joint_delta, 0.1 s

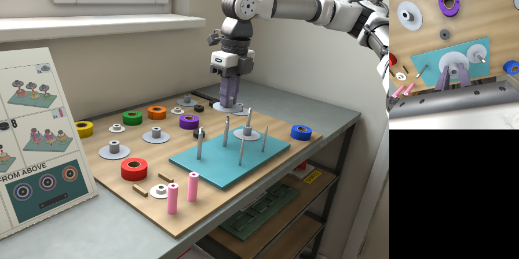R joints 59 104 -79 123 108 -92 66, 630 30 137, 1 -1 -100, -1 -100 1, 22. Torso joints 563. Base. Camera 185 676 404, 59 -70 -41, -74 -67 7

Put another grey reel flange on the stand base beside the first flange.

R490501503527506508535491 B500500500
